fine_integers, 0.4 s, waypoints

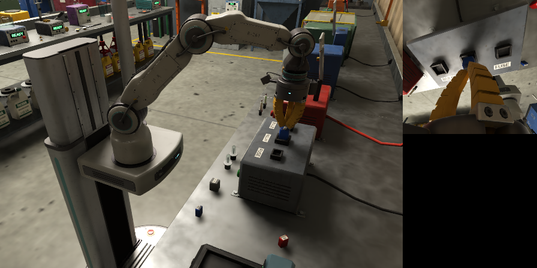R 532 149 211, 0 0 -100, -1 -100 0, 1. Camera 616 -642 643, -36 77 -52, 91 42 0
53154,14896,21094,31415,-162,49,53

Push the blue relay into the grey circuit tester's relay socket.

53121,14884,19467,31417,-157,51,0
